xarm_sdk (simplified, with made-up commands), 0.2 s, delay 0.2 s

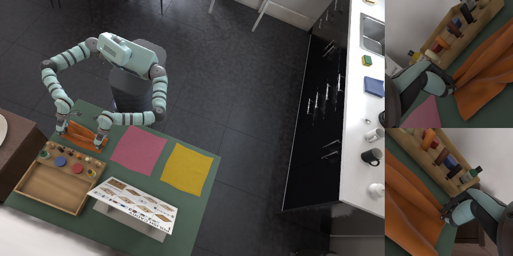R 723 -110 826, 1 0 -100, 100 0 1, 0, tips 12 29 103, 21 39 104, 4 42 104. L 711 105 828, 2 0 -100, -100 0 -2, 0, tips 13 -31 104, 18 -43 105, 3 -46 103. Base. Camera 1064 553 2214, -45 1 -89, -35 92 19
right.set_servo_cartesian([723.4, -109.6, 826.2, 179.4, -0.1, 89.8])
right.set_gripper_position(0)
right.move_thumb(12.3, 29.5, 103.3)
right.move_index(20.5, 39.2, 104.0)
right.move_middle(3.7, 41.6, 103.8)
left.set_servo_cartesian([710.9, 105.4, 828.0, -178.8, 0.1, -90.1])
left.set_gripper_position(2)
left.move_thumb(12.5, -31.3, 103.6)
left.move_index(17.7, -42.5, 105.4)
left.move_middle(3.2, -45.7, 103.3)
base.move(0.0, 0.0, 0.0)

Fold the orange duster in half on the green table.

right.set_servo_cartesian([727.5, -109.5, 826.1, 178.9, -0.1, 89.8])
right.set_gripper_position(208)
right.move_thumb(12.3, 23.5, 104.3)
right.move_index(17.3, 55.3, 105.7)
right.move_middle(3.7, 54.6, 105.8)
left.set_servo_cartesian([714.6, 105.4, 826.5, -178.8, 0.0, -90.1])
left.set_gripper_position(206)
left.move_thumb(12.5, -23.3, 104.6)
left.move_index(17.9, -54.9, 105.2)
left.move_middle(3.2, -55.7, 105.3)
base.move(0.0, -0.1, 0.0)
